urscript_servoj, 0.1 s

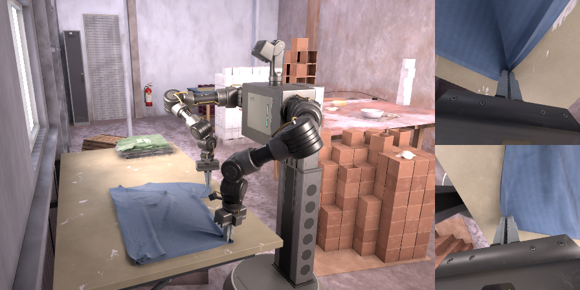R joints 91 16 -125 131 -58 -24 -64, 334 -136 815, 1 9 -100, 99 -14 0, 3. L joints 92 55 -122 109 -53 -5 -114, 455 362 815, 5 -14 -99, -96 -27 -1, 3. Torso joints 734. Base. Camera 915 1344 1467, -38 -88 -27, -92 39 0
servoj([1.5803, 0.2777, -2.1753, 2.2927, -1.0060, -0.4169, -1.1125]) # right
rq_move(248) # right
servoj([1.6131, 0.9568, -2.1291, 1.8969, -0.9273, -0.0853, -1.9842]) # left
rq_move(249) # left
set_torso([0.734])
set_base([0.000, 0.000, 0.0000])

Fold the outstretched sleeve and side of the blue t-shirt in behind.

servoj([1.5770, 0.2823, -2.1741, 2.2787, -1.0021, -0.4085, -1.1291]) # right
rq_move(255) # right
servoj([1.6072, 0.9488, -2.1297, 1.8814, -0.9251, -0.0815, -1.9890]) # left
rq_move(255) # left
set_base([0.000, 0.000, -0.0004])
